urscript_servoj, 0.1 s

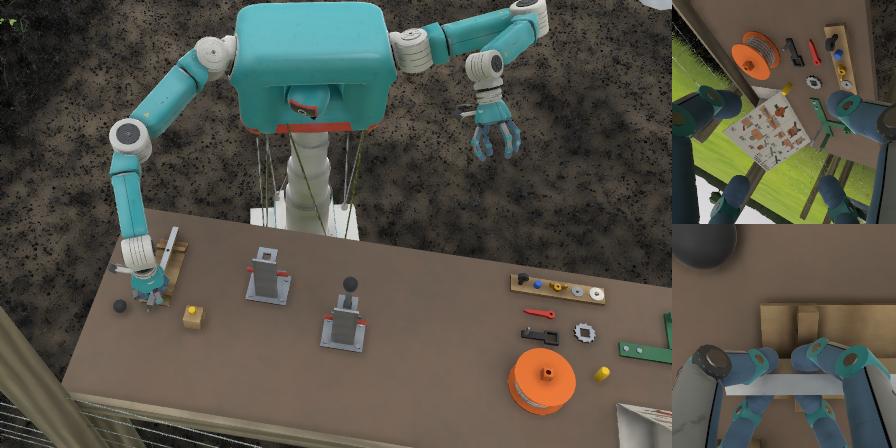R joints 64 56 -72 55 90 -76 -110, 559 -455 852, 0 0 -100, -52 86 0, 19, tips 0 -14 122, 16 0 122, 0 18 122, -18 0 122. L joints 105 114 -80 136 80 -74 63, 405 431 1192, 69 19 -70, -68 -17 -71, 74, tips 0 44 123, 43 0 123, 0 -43 123, -43 0 123. Torso joints 462. Base. Camera 1443 -139 2458, -55 10 -83, 9 99 5
servoj([1.1252, 0.9820, -1.2496, 0.9577, 1.5647, -1.3181, -1.9272]) # right
rq_move(218) # right
set_thumb([0.000, -0.014, 0.122]) # right
set_index([0.016, 0.000, 0.122]) # right
set_middle([0.000, 0.018, 0.122]) # right
set_ring([-0.018, 0.000, 0.122]) # right
servoj([1.8319, 1.9880, -1.3894, 2.3716, 1.3919, -1.2845, 1.0965]) # left
rq_move(106) # left
set_thumb([0.000, 0.044, 0.123]) # left
set_index([0.043, 0.000, 0.123]) # left
set_middle([0.000, -0.043, 0.123]) # left
set_ring([-0.043, 0.000, 0.123]) # left
set_torso([0.462])
set_base([0.000, 0.000, 0.0000])

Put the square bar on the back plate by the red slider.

servoj([1.1280, 0.9864, -1.2490, 0.9671, 1.5629, -1.3195, -1.9196]) # right
rq_move(247) # right
set_thumb([0.000, 0.014, 0.100]) # right
set_index([-0.023, 0.000, 0.086]) # right
set_middle([0.000, -0.024, 0.085]) # right
set_ring([0.023, 0.000, 0.085]) # right
servoj([1.8318, 1.9889, -1.3896, 2.3720, 1.3920, -1.2839, 1.0962]) # left
rq_move(105) # left
set_index([0.044, 0.000, 0.123]) # left
set_middle([0.000, -0.044, 0.123]) # left
set_base([0.000, 0.000, -0.0001])
